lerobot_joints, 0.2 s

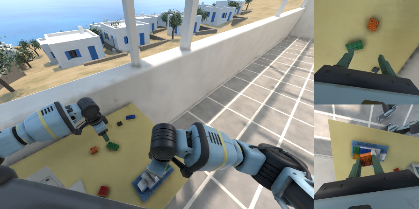R joints 82 9 -81 112 63 -104 22, 334 26 152, 0 0 -100, -96 27 0, 30. L joints 65 58 -57 99 66 -85 -2, 464 363 86, 0 0 -100, 60 80 0, 72. Torso joints 448. Base. Head 10 44. Camera 171 14 646, 71 13 -69, 18 -98 0
{"right_j1.pos": 81.6, "right_j2.pos": 9.3, "right_j3.pos": -80.8, "right_j4.pos": 111.7, "right_j5.pos": 62.8, "right_j6.pos": -103.6, "right_j7.pos": 22.3, "right_grip.pos": 28, "left_j1.pos": 65.4, "left_j2.pos": 57.6, "left_j3.pos": -57.4, "left_j4.pos": 99.2, "left_j5.pos": 66.1, "left_j6.pos": -85.3, "left_j7.pos": -1.5, "left_grip.pos": 65, "t1.pos": 447.7, "forward.pos": 0.0, "left.pos": 0.0, "turn_left.pos": 0.0, "pan.pos": 10.3, "tilt.pos": 43.5}

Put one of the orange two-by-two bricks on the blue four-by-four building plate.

{"right_j1.pos": 81.6, "right_j2.pos": 9.1, "right_j3.pos": -80.9, "right_j4.pos": 111.8, "right_j5.pos": 62.8, "right_j6.pos": -103.8, "right_j7.pos": 22.6, "right_grip.pos": 0, "left_j1.pos": 65.2, "left_j2.pos": 57.9, "left_j3.pos": -57.4, "left_j4.pos": 99.5, "left_j5.pos": 66.2, "left_j6.pos": -85.1, "left_j7.pos": -1.5, "left_grip.pos": 65, "t1.pos": 447.7, "forward.pos": 11.7, "left.pos": -9.6, "turn_left.pos": 0.0, "pan.pos": 10.3, "tilt.pos": 43.5}
